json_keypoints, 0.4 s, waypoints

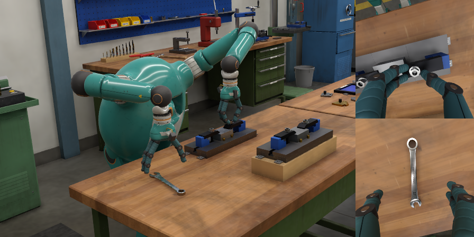R 524 -398 75, -1 -1 -100, -26 -97 1, 126, tips 0 -75 145, 12 74 147, -12 74 147. L 428 87 95, 0 0 -100, 29 96 0, 25, tips 0 21 146, 12 -20 147, -12 -21 147. Base. Camera 1601 -1388 665, -68 67 -28, 71 70 -5
{"right": {"points": [525.2, -397.4, 195.5, 542.6, -327.6, 74.8, 505.2, -468.8, 76.2], "thumb": [0.0, -75.4, 145.3], "index": [11.5, 73.8, 146.5], "middle": [-11.5, 73.7, 146.5]}, "left": {"points": [428.8, 86.7, 214.6, 434.9, 108.6, 94.7, 421.8, 66.0, 94.5], "thumb": [0.0, 21.0, 146.0], "index": [11.5, -20.5, 147.0], "middle": [-11.5, -20.8, 147.1]}, "base": [0.0, 0.0, 0.000]}

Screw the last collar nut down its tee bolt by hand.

{"right": {"points": [524.6, -397.5, 195.7, 541.9, -328.0, 75.0, 504.6, -468.6, 76.3], "thumb": [0.0, -75.3, 145.3], "index": [11.5, 74.2, 146.4], "middle": [-11.5, 74.1, 146.4]}, "left": {"points": [429.3, 89.0, 214.1, 433.8, 102.9, 94.1, 424.0, 76.2, 94.0], "thumb": [0.0, 12.6, 145.0], "index": [11.5, -13.3, 146.0], "middle": [-11.5, -13.6, 146.1]}, "base": [0.6, 0.0, 0.000]}
